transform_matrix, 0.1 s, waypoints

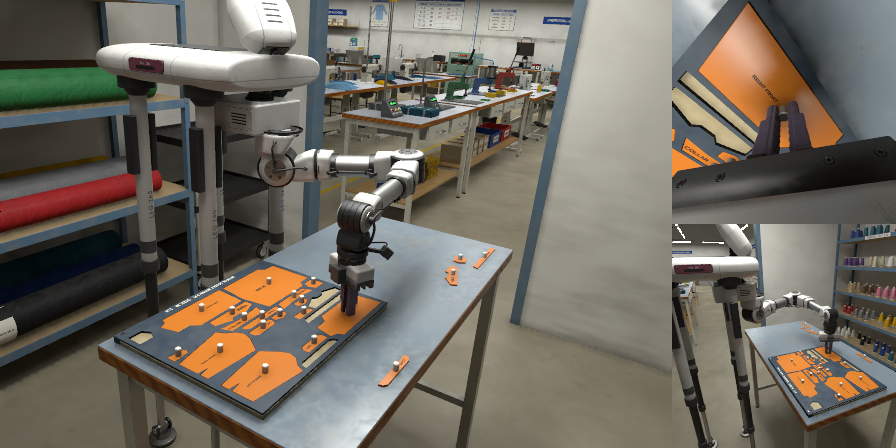R 615 -224 31, 0 -1 -100, 91 -42 0, 11. Base. Camera 1100 -1130 622, -47 81 -35, 85 52 6
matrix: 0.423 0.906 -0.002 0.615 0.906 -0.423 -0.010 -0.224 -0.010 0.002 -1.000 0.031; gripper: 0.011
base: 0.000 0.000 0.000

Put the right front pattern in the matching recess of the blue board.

matrix: 0.414 0.910 -0.002 0.615 0.910 -0.414 -0.011 -0.224 -0.011 0.003 -1.000 0.030; gripper: 0.034
